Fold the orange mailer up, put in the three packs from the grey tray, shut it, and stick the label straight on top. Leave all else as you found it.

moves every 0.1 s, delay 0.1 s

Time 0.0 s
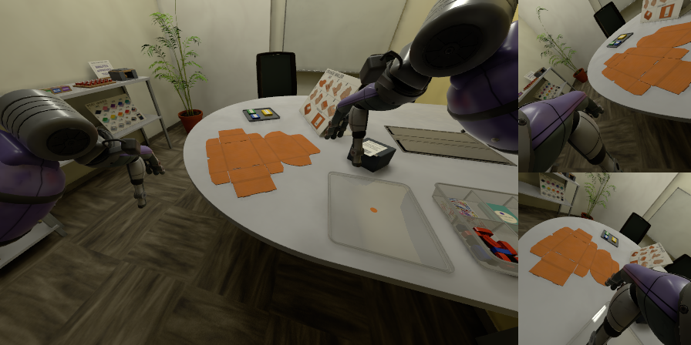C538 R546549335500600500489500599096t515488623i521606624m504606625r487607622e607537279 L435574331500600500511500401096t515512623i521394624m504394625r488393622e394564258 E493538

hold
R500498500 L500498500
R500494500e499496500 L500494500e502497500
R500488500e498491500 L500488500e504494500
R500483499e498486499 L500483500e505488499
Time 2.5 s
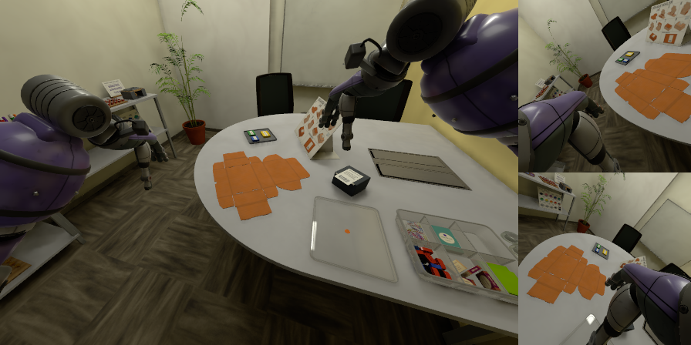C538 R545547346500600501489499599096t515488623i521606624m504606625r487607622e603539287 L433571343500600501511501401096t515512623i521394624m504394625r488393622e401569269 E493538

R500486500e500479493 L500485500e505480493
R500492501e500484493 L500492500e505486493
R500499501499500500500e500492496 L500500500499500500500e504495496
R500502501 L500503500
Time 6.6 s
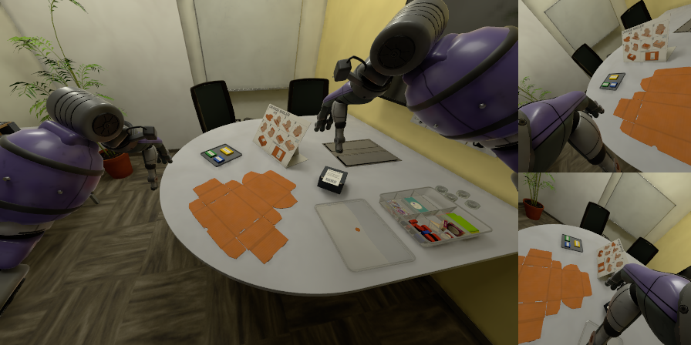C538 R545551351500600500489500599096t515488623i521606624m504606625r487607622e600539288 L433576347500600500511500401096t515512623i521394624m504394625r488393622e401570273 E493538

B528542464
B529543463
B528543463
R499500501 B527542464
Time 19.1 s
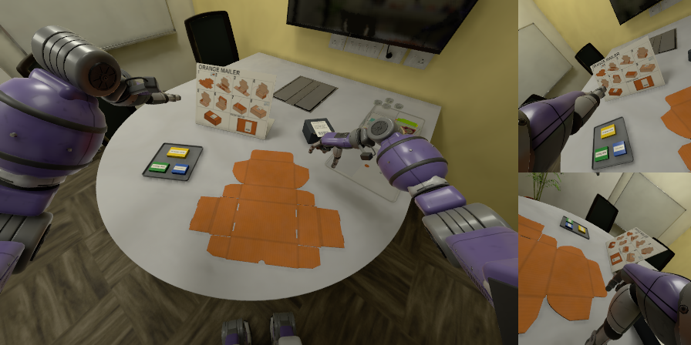C553 R562628365489599509423486562053t515498624i515589624m506543575r490540566e592581275 L439581346498600506513506401029t555396574i527359600m504346602r482355598e403572268 E494552

R497513500500501499500t500510493i501488483 L526548480508496502500
R497514501t500512486i501492488 L526549480508496501500r500499498
R497513501t501511484 L526549480508496501500r500498497
R496512501t500506494 L525548480508496502500i501497496
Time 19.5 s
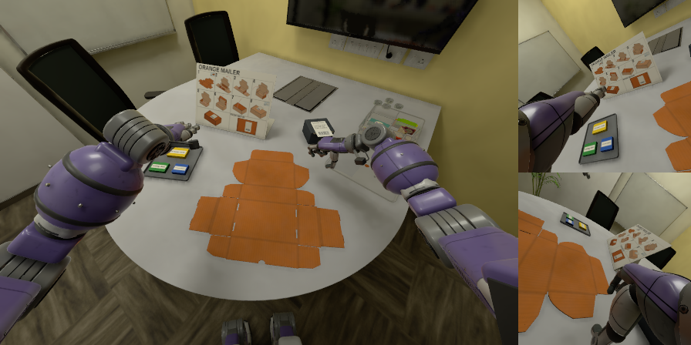C553 R560633365490599509423486563031t516514611i516577608m506543575r490540566e590583275 L450601339496598518518518403029t555396574i526358599m504346602r483357601e406585256 E494552

R496513501t500507499i501492498m500500498r500500498 L526549480508496502500r500497497e514525474
R496513501t500502497i500499500m500501500r500500499 L526548480508496502500e516523475
R496513501t500503497i500497499m500500499r500500499 L525547481507496502500i500497496r499497497
R496512502t500499497i499504501m500500501r500500501 L525546482507497502500r500498497
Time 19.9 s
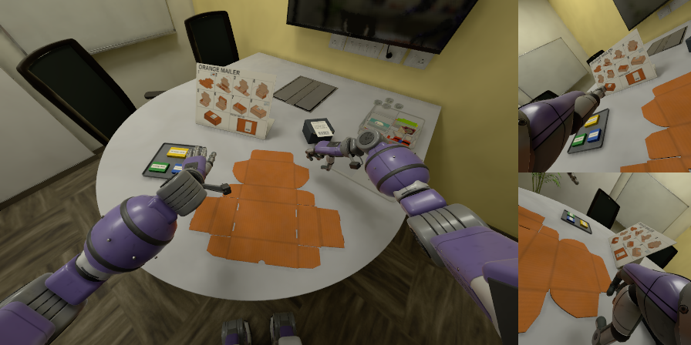C553 R559638366490599509423486563025t516518608i517573607m506544574r490540565e588584276 L459618331492596527523528407029t555396574i527358599m504346602r483355598e411593248 E494552

R496512502 L527545485507498502500i500498497r500499498
R495512502 L530543489507500501500
R494513501i500501500 L533538495506503501500r500499498e523512493
R495513502 L535534501504506501500i501497496e522509502
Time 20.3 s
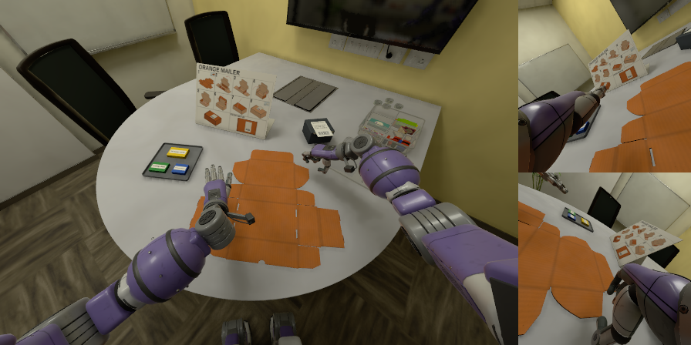C553 R557644366490599509423486563027t516518606i516576608m506543574r490540566e584585278 L473638326490592537523539411029t555396574i526359600m504346602r483356600e423603239 E494552

R496510502 L537529507503508501500e523506508
L541526512502511500500e524505513
L544521518501514500500i500497496r499497497e524502519
L546519521500516500500e523499524
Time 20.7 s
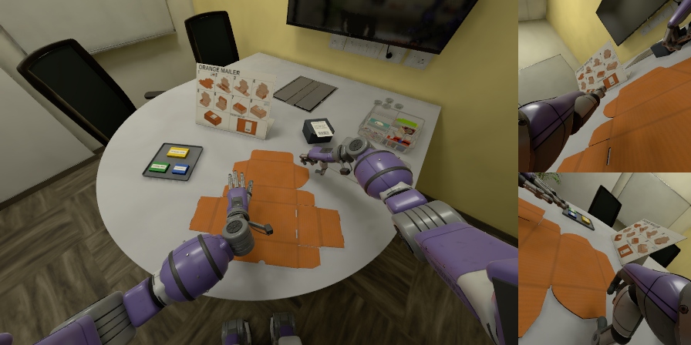C553 R556646367490599509423486563027t516518606i516576608m506543574r490540566e582586278 L489649331495591541509541409029t555396574i527358599m504346602r483357600e433605244 E494552

L548516525500517499500i500498498r500497496e525496528
L548516526499517499500e527494529
L547516525499517499500i500498497r500500499e529492529
L548515526500518499500i500498497r500501501e533489530
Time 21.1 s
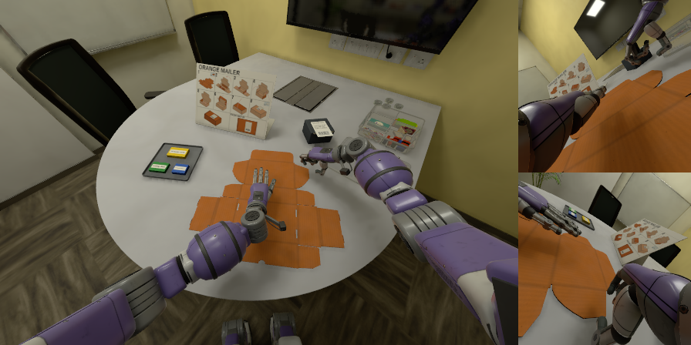C553 R556646367490599509423486563027t516518606i516576608m506543574r490540566e582586278 L507655339504591541490541409030t555396574i527356597m504346602r483354596e441603252 E494552

L537511520500514499500i500500499e527490524
L518505510i500501501
hold
hold
